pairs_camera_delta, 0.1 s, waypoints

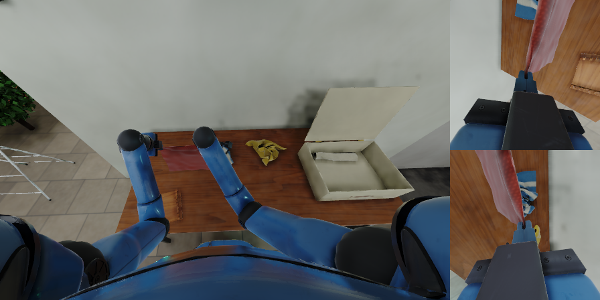R -74 -23 724, -2 8 100, -4 -100 8, 5. L -315 -13 718, -2 8 100, 4 100 -8, 4. Base. Camera 873, 0 -60 -80

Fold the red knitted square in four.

R: position x=+1 y=+0 z=-1 rotation rx=-0.2 ry=-0.3 rz=-0.4 grip=-1 | L: position x=+0 y=+0 z=-1 rotation rx=-0.4 ry=+0.1 rz=-0.1 grip=-4 | base forward=+0 left=-81 turn_left=+0.1
